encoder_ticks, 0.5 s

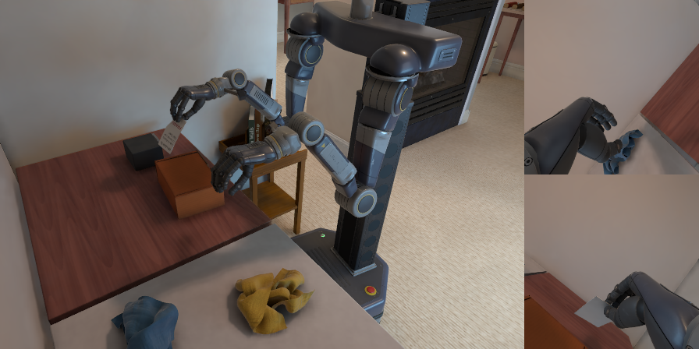R joints -4 14 11 121 25 -57 -23, 548 -161 240, 68 15 -72, 69 21 69, 0, tips 15 41 124, 21 53 125, 4 54 125, -12 50 121, -27 50 109. L joints 22 21 -20 122 3 -70 -6, 545 232 234, 57 14 -81, -82 13 -55, 25, tips 15 -27 124, 21 -66 125, 4 -67 126, -12 -67 121, -27 -70 109. Torso joints 543. Base. Camera 767 905 748, -35 -75 -56, -90 43 0
2002,2202,2177,3422,2334,1399,1789,0,15,41,124,21,53,125,4,54,125,-12,50,121,-27,50,109,2297,2289,1816,3440,2084,1249,1981,25,15,-27,124,21,-66,125,4,-67,126,-12,-67,121,-27,-70,109,543,0,0,2048

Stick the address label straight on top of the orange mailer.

1997,2204,2174,3422,2325,1400,1794,0,15,47,122,21,48,123,4,51,124,-12,51,122,-27,50,109,2302,2288,1819,3438,2091,1252,1976,25,15,-27,125,21,-67,125,4,-68,125,-12,-67,121,-27,-71,109,543,-28,-117,1991
